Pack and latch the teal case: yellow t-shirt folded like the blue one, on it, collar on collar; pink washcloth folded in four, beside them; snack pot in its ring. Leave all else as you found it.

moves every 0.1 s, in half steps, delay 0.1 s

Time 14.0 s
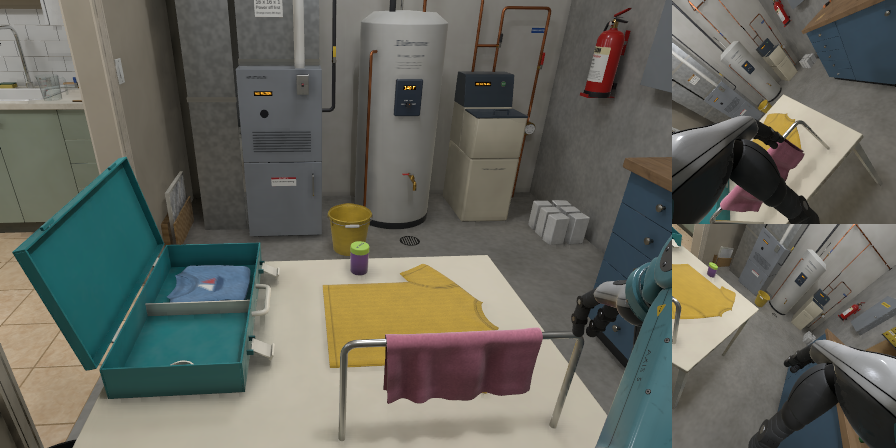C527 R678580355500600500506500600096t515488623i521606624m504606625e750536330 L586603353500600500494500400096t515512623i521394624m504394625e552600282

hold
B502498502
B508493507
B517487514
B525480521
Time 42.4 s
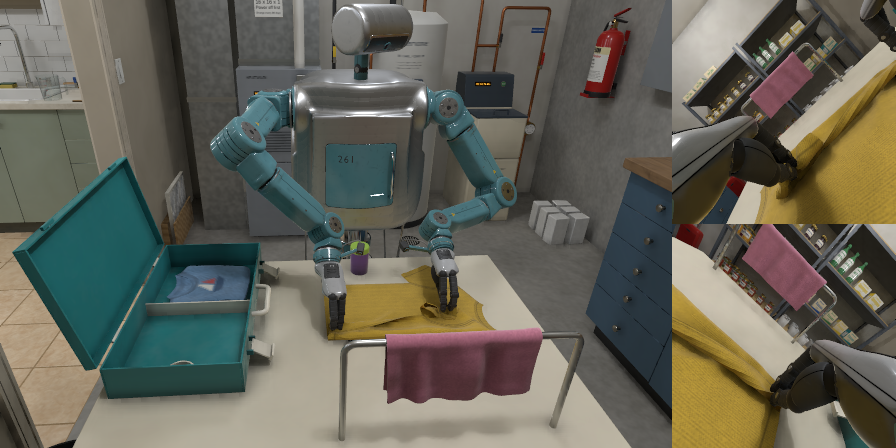C527 R504670450503597476508476403000t514538625i522549625m506549626e449578488 L568668467505587450493550586000t515459625i522448626m504450625e622635558

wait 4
Rt504531485i497481490m499492494 Lt504469485i497519490m501507495
Rt502513494i499497497m499504498 Lt502488494i498504497m500496499
Rt501492499i500515500m498519501 Lt501511499i499487500m500488500
Rt501483500i500520500m499520500 Lt501520500i499482500m500484501
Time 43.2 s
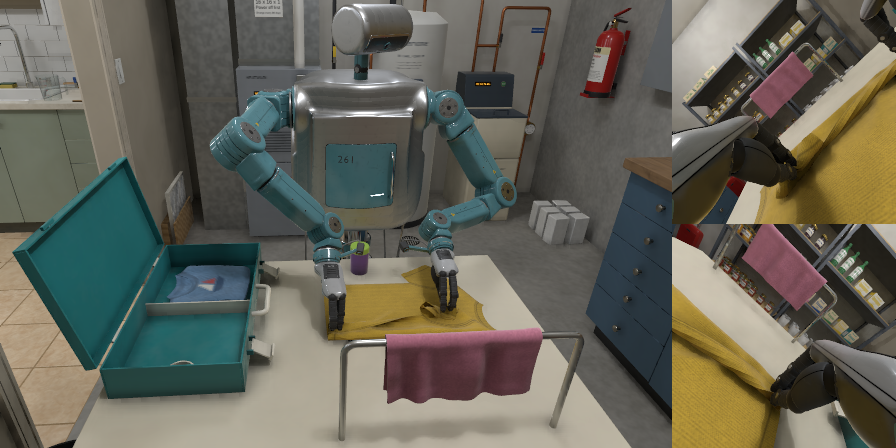C527 R504669450503597476508476403000t514539624i522551625m505553625e449578488 L568668467505587450493550586000t514458624i521446626m504447624e622635558

Rt501480500i499522500m499518500 Lt501523500i500481499m500483501
Rt500487500i499512500m500508499 Lt500514500i500489499
Rt500496500m500502500 Lt500504500i500497500m500495500
Ri500499500
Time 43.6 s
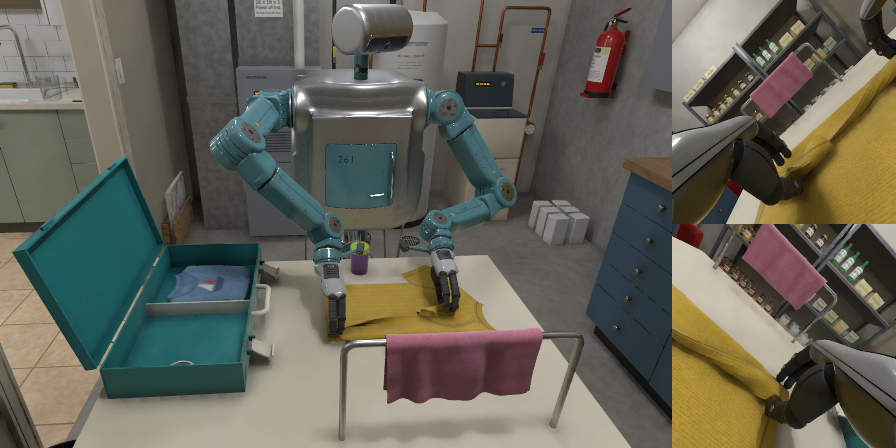C527 R504670450503597476508476403035t515522624i521572625m504572625e449578488 L568668467505587450493550586035t515479624i521428625m504430625e622635558

hold
hold
L500500500503500499500
R501500503502500501500e492504502 L499500502504500501500
R499498504506500502500e486506503 L501500503507500500500
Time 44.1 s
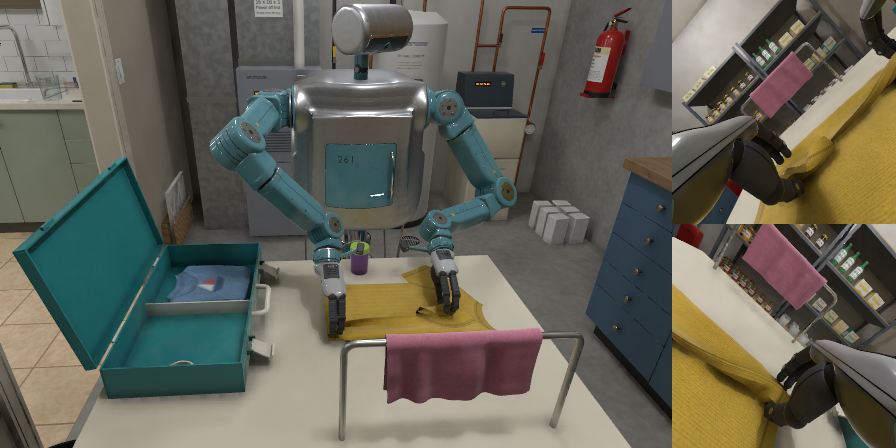C527 R504669450503597476508476403035t515522624i521571625m504571625e448578488 L568668467505587451493549587035t515478624i521428626m504429625e622634558

R499500504507500500500e486508503 L501500503510500500500
R499500504507500500500e486504503 L499500504512500501500
R498500506509500501500e486504503 L499500504511500502500
R499498509509500501500 L501500506513500502500
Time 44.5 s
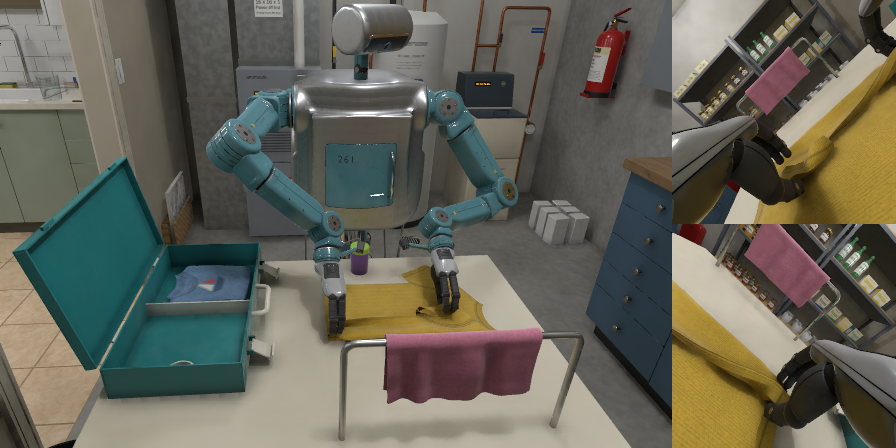C527 R503669451502598480508480402035t515522624i521571625m504571625e446579488 L568669468505590457493544590035t515478624i521429626m504429625e622634557

R500500510510500500500e486504503 L500500507514500500500
R500498510510500500500e486502503 L499500509514500500500
R498500513509500501500 L498498511515500503500
R498498513509500501500 L499498512515500503500
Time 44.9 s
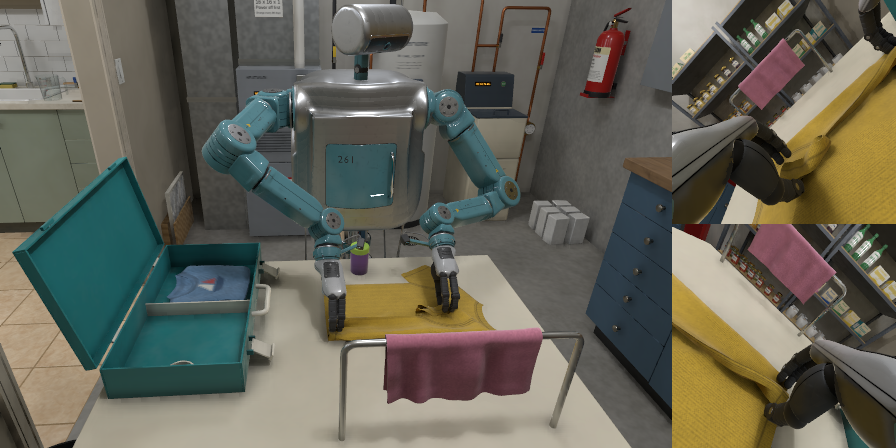C527 R503669453502599487508487401034t515522624i521571625m504571625e443580489 L568669470504594466492535594035t515478624i521429626m504429625e623633555

R498500513509500501500 L500500514516500501500
R499500516509500501500 L500500514516500501500
R498500521507500500500 L499500516516500501500
R498500525506500499500 L499500519516500501500
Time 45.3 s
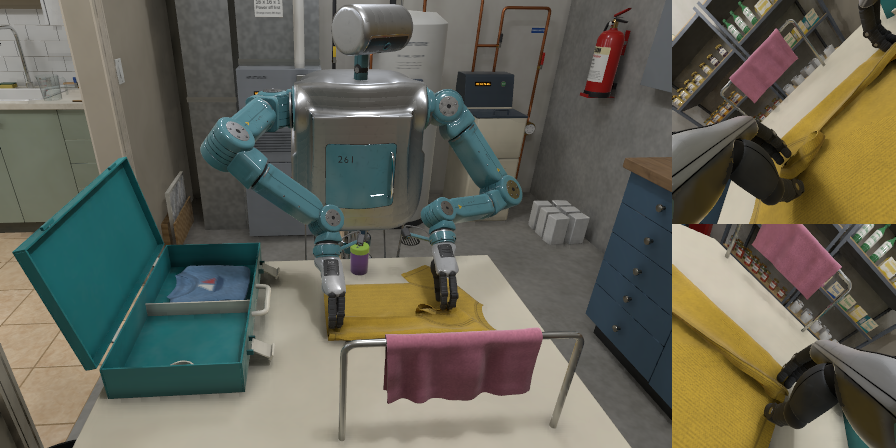C527 R503669457501600494508494401034t515522624i521571625m504571625e443578489 L568669473502597477492523597035t515478624i521429626m504429625e623632553

R498500528504500501500 L497500522516500501500
R498500525506500502500 L498498525517500500500
R498498521506500502500 L498500525517500500500
R499496519504500501500 L498500525516500501500
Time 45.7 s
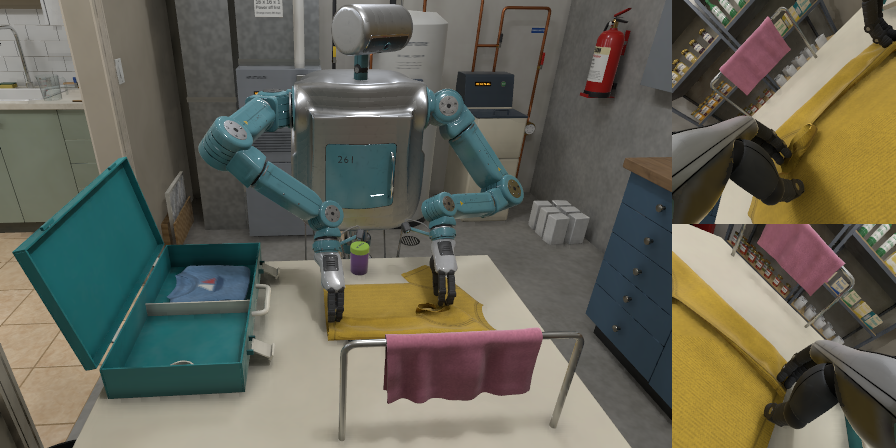C527 R502669462500600498508498400034t515522624i521571625m504571625e442578489 L567669478502599489492511599035t515478624i521429626m504429625e624631552

R500494517 L498498525515500503500
R500490514 L499496523512500501500
R498486513 L498494521
R498484511 L498488518
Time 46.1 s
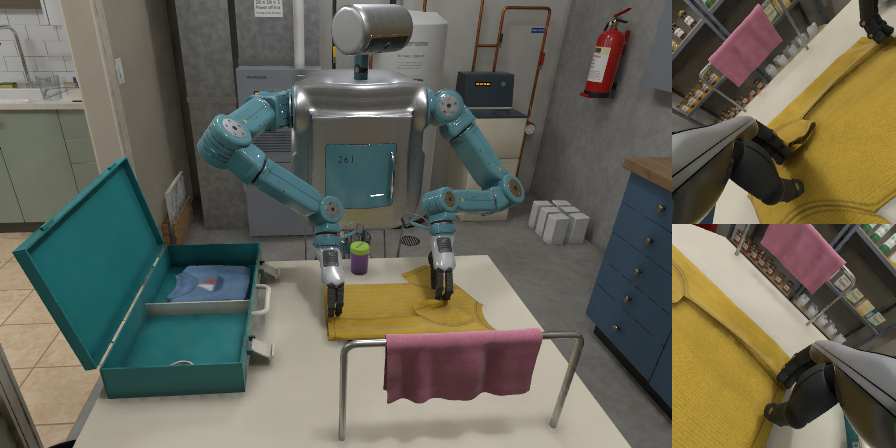C527 R502668466500600500508500400034t515522624i521571625m504571625e441577489 L567668484501600499492501600035t515478624i521429626m504429625e624631552

R499484509 L499482516
R500482507 L500478514
R500480507 L500478514
R500482507 L498478513
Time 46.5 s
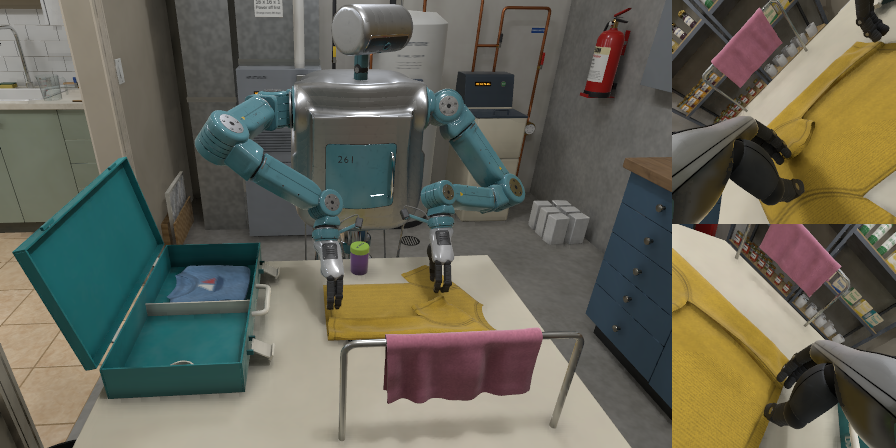C527 R502664468500600500508500400034t515522624i521571625m504571625e439573489 L567664488501600500492500600035t515478624i521429626m504429625e625630552

R499484504 L498478511
R499488502 L500484507
L501492503
hold
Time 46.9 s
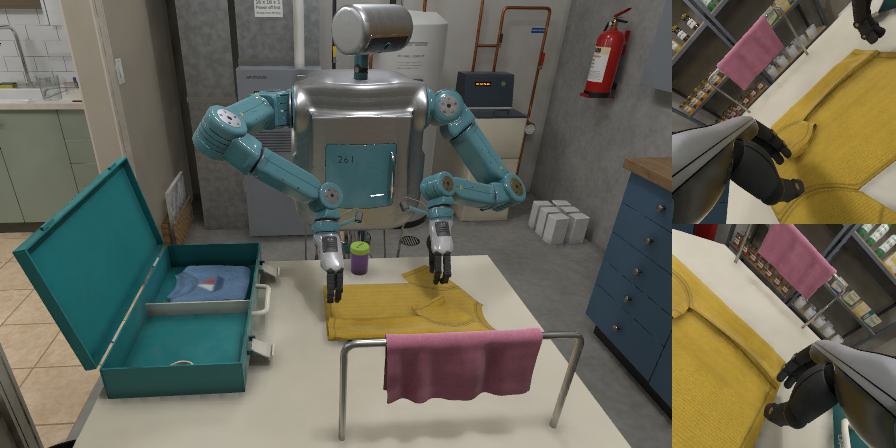C527 R502661469500600500508500400034t515522624i521571625m504571625e439572490 L566661490501600500492500600035t515478624i521429626m504429625e625630552

hold
hold
B495500500
B483500500
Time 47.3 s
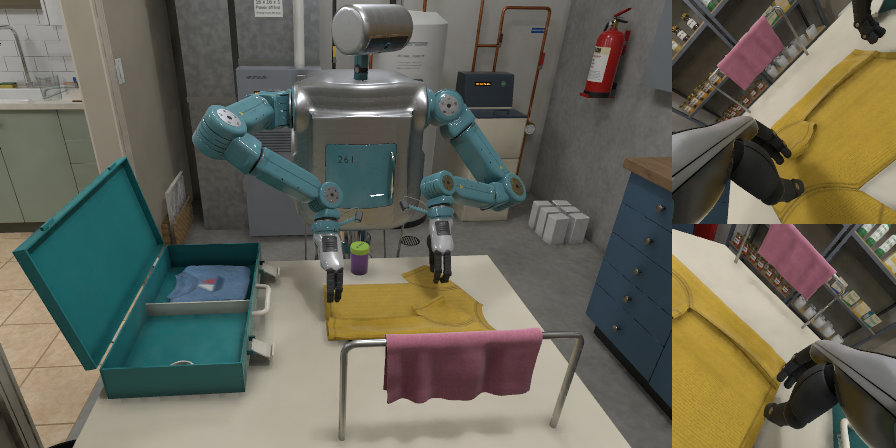C527 R502661470500600500508500400034t515522624i521571625m504571625e439572490 L566660490501600500492500600035t515478624i521429626m504429625e625630553

B468500500
B457500500
B454500500
B460500500
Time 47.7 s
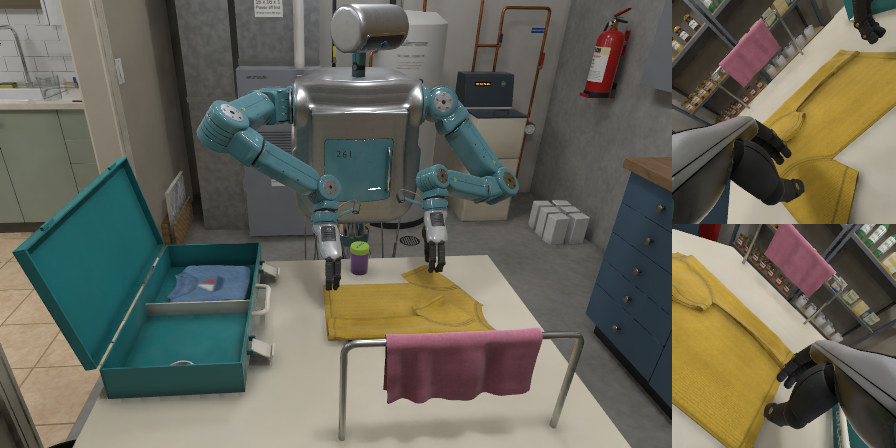C527 R500660487500600500508500400034t515522624i521571625m504571625e437572507 L565660508501600500492500600035t515478624i521429626m504429625e624630569

B473500500
hold
hold
hold
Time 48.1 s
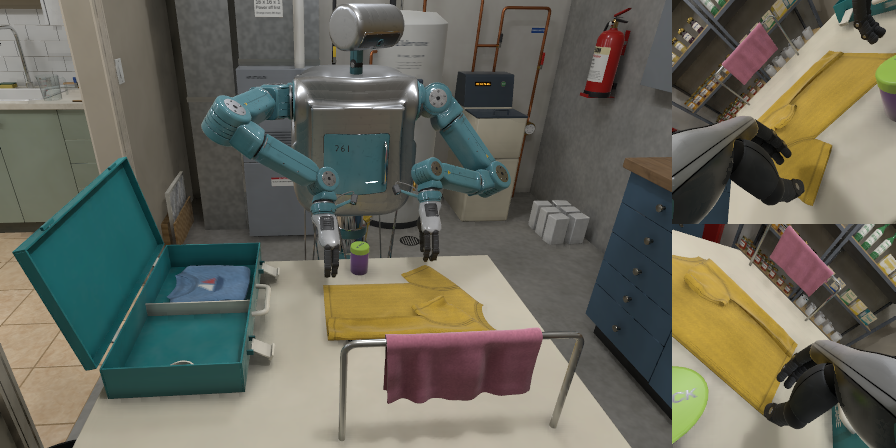C527 R500661494500600500508500400034t515522624i521571625m504571625e437572514 L564660514501600500492500600035t515478624i521429626m504429625e623630576

hold
hold
hold
hold
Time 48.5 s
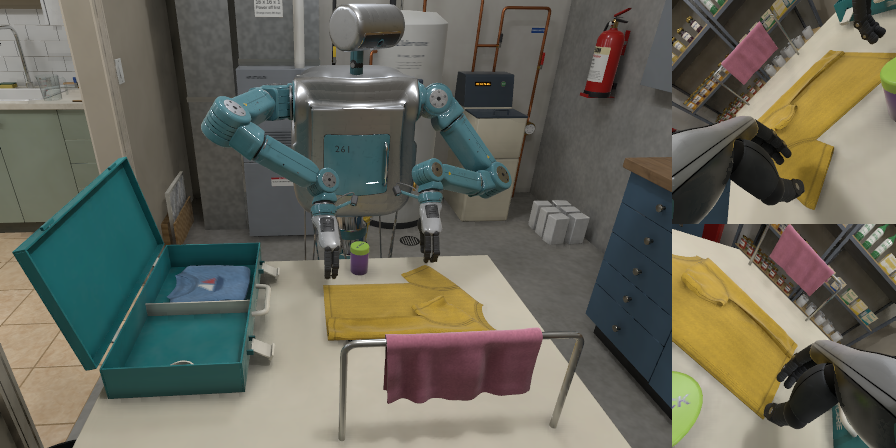C527 R500661493500600500508500400034t515522624i521571625m504571625e437572514 L564660514501600500492500600035t515478624i521429626m504429625e623630576

hold
R500500500
R501506496 L502506501
R502512494 L502512501
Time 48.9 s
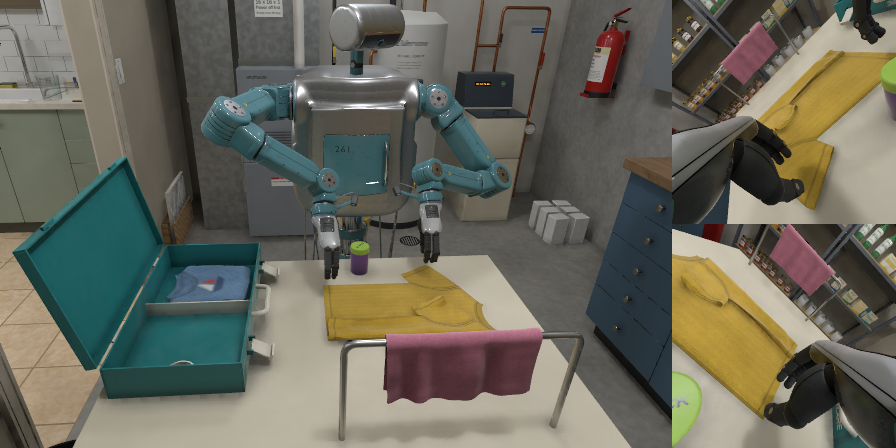C527 R500661493500600500508500400034t515522624i521571625m504571625e437572514 L564660514501600500492500600035t515478624i521429626m504429625e623630576

R503514492 L502516501
R503516492 L502520501
R502520494 L504522501
R502522494 L504522501
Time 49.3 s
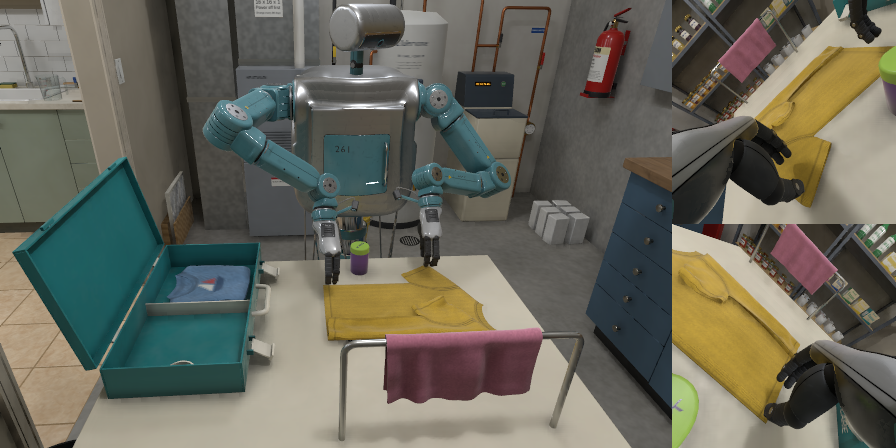C527 R500664492500600500508500400034t515522624i521571625m504571625e438574514 L565664514501600500492500600035t515478624i521429626m504429625e623630578

R502522497 L503522502
R501522498 L503524502
R500522500 L503522502
R500520500 L503520502
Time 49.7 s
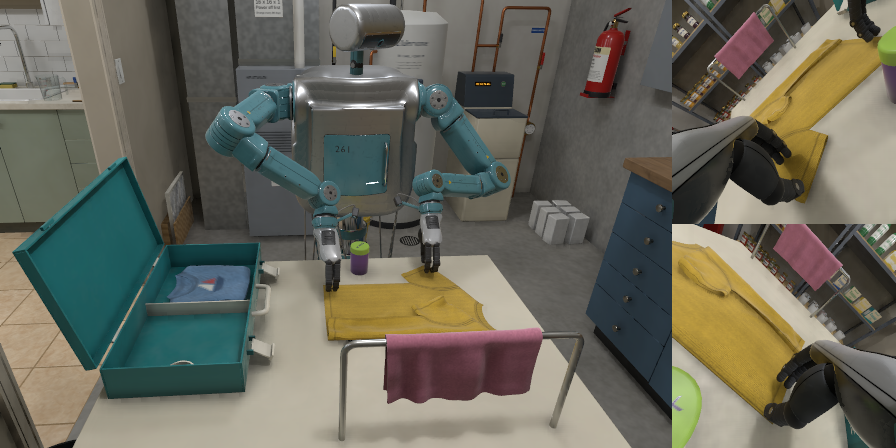C527 R501669491500600500508500400034t515522624i521571625m504571625e439578513 L566669515501600500492500600035t515478624i521429626m504429625e624631581

R500518500 L503518502
R500514500 L502514501
R500508500 L503508499
hold
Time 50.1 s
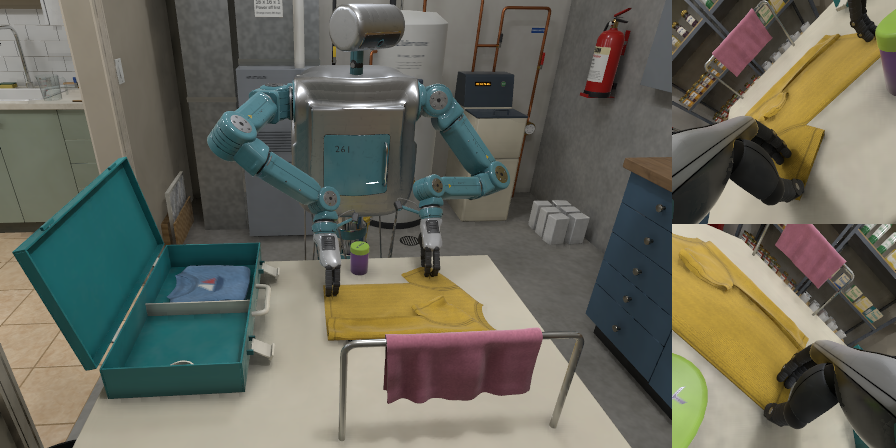C527 R501672491500600500508500400034t515522624i521571625m504571625e440580513 L566672515501600500492500600035t515478624i521429626m504429625e624631582

hold
R499502497t500503500i500498500m500498500 L501504498t499496500i500504500m500502500
Rt500505500i500496500m500496500 L501504496500498500500t499494500i500506500m500505500
R499502494t500505500m500496500 L502504494i500506500
R500502493t500505500i500496500m500496500 L502504494500500500500t500495500i500507500m500505500
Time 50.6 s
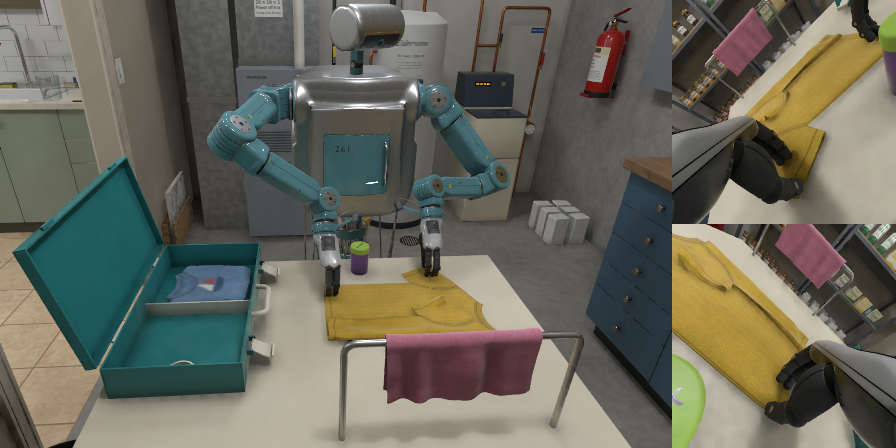C527 R501672491500600499508499400029t515525624i521569625m504569625e440580513 L566672514500600500491500600028t515475624i521432626m504432625e624631582

Rt500505500i500496500m500496500 L502504494t500495500i500507500m500505500
R501502496t500505500i500496501m500496501 L502504494i500507499
R501502496t500504500i500496501m500496501 L501504496t500495500i500507499m500505500
R501502496t500505500i500495500m500496500 L501504496t500495500i500506500m500505500
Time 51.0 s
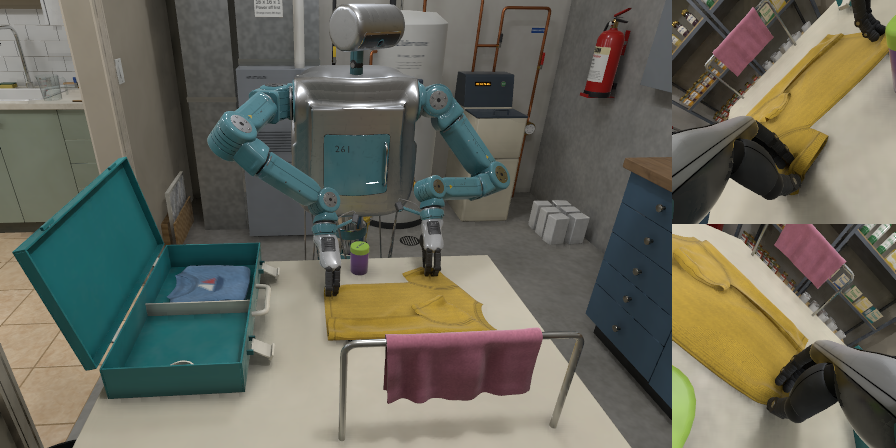C527 R501672489500600499508499400018t515531625i521563626m504564625e440580513 L567672513500600500491500600017t515470625i521440626m504437625e624631581

R499504494t500505500i500494500m500495500 L499504494t500495500i500505500
R500504493t500505500i500493500m500495500 L499504494t500495500i500505500m500505500
Rt500505500i500494500m500495500 L501504496t501495500i500506500m500505500
R501504496t499505500i500493500m500495500 L501504496t501494500i500506500m500505500
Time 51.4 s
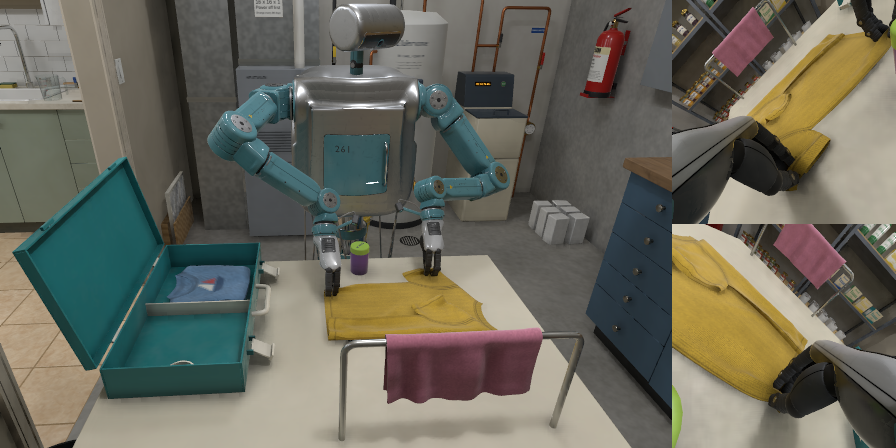C527 R501672488500600499508499400006t516536625i521557626m504558625e440580513 L567672512500600500491500600006t514465625i521446626m504443625e624631580

Rt499505500i500493499m500495500 L501504496t501494500i500507499m500505500
Rt499506499i500493498m500495500 Lt500494499m500505500
Rt500508499i500494498m500495500 Lt500498499m500505500
Rt500504499i500497499m500494500 Li500502500m500505500
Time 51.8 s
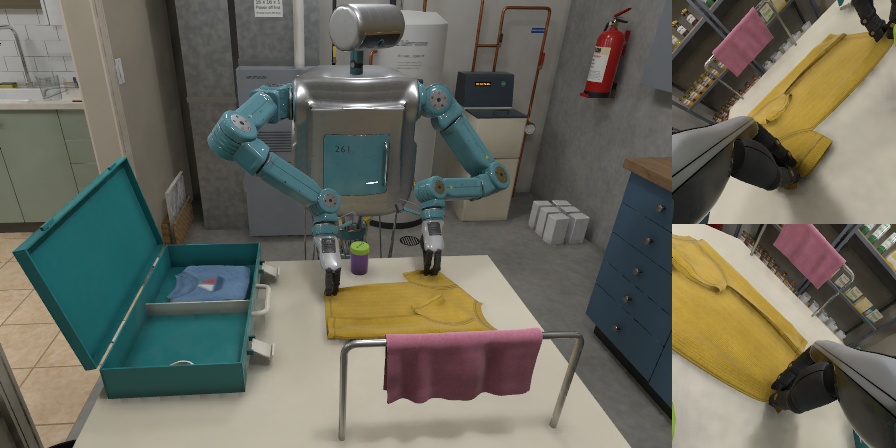C527 R501672487500600499508499400001t515537626i521552626m504553626e440580513 L567672511500600500491500600000t515463625i522449626m504449626e623631580

R499504502i500498499m500494499 Lt501489497i499506498m500502499
Rt501517494i499490496m500495497 Lt503477492i498513494m500505496
Rt503529488i498483492m501493495 Lt504466485i497520490m501508494
Rt504538481i497477488m501490493 Lt505464483i497522489m501509494
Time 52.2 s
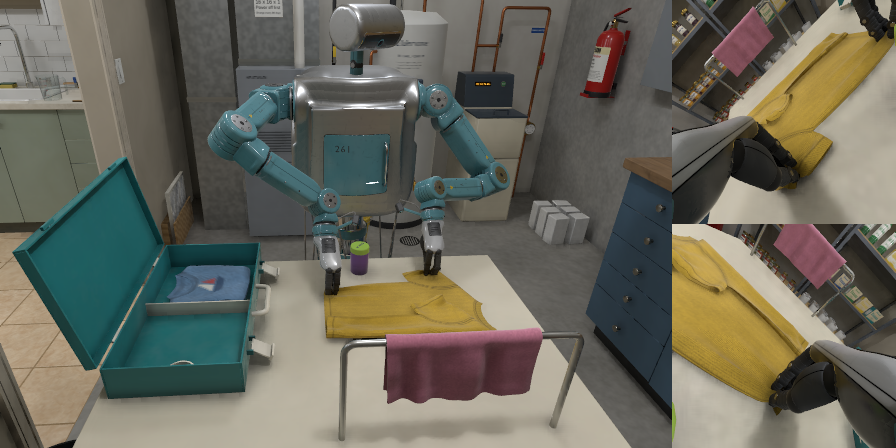C527 R501672488500600499508499400000t515537626i522551626m504550626e440580513 L567672511500600500491500600000t515462625i521449626m504451625e623631580

Ri497477489
Rt505537482
Li497524488m501510495
R500500500502500501500 L500500500502500501500
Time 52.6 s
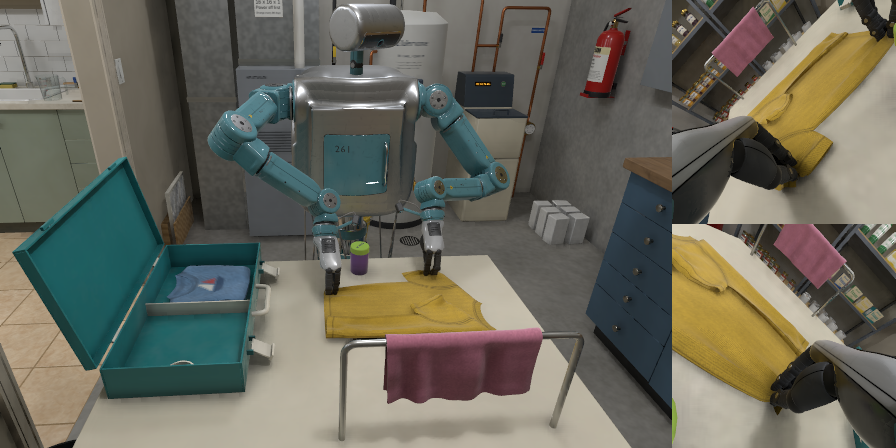C527 R501672488500600499508499400000t514538625i522550626m504550625e440580513 L567672511500600500491500600000t514460625i522449626m504450625e623631580

R500496500 L500490500
R501494498503500499500 L499482497503500499500
R499492497504500501500 L501478496504500501500m499510494
R499490497504500501500 L500476493504500501500
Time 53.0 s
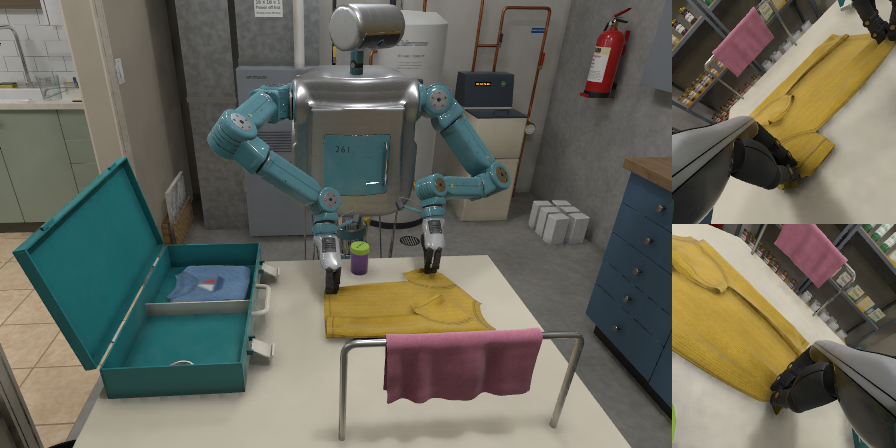C527 R501671488500600502508502400000t514539625i522550626m504550625e440579513 L567669511500600502491498600000t514461625i521449626m506450625e623630578

R502490497504500501500 L501476491504500501500
R501492496506500499500 L501476488504500501500
R500492493506500499500 L501474484506500499500
R500490493504500501500 L502474479506500499500
